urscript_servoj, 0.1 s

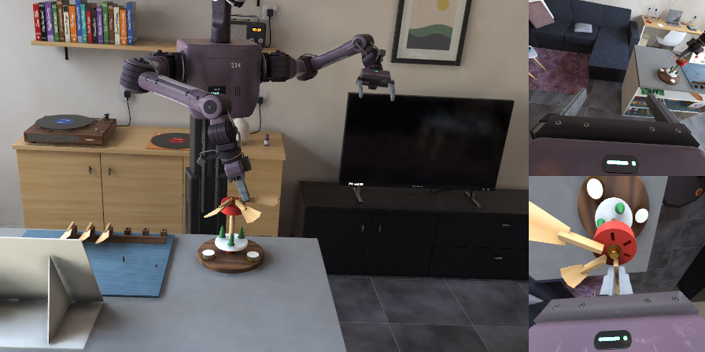R joints 97 27 -106 75 -59 17 71, 605 -68 208, 11 34 -93, -95 32 0, 7. L joints 104 139 -72 109 -75 41 -122, 274 552 420, 79 -30 -53, -32 -95 5, 110. Torso joints 893. Base. Camera 2029 -566 855, -87 34 -36, 34 94 5
servoj([1.6924, 0.4669, -1.8424, 1.3109, -1.0363, 0.2914, 1.2476]) # right
rq_move(239) # right
servoj([1.8131, 2.4278, -1.2551, 1.8998, -1.3145, 0.7179, -2.1316]) # left
rq_move(0) # left
set_torso([0.893])
set_base([0.000, 0.000, 0.0000])

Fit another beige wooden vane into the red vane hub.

servoj([1.6752, 0.4741, -1.8173, 1.3231, -1.0392, 0.2272, 1.3619]) # right
rq_move(255) # right
servoj([1.8130, 2.4269, -1.2558, 1.8992, -1.3141, 0.7176, -2.1317]) # left
set_base([0.000, 0.000, 0.0002])
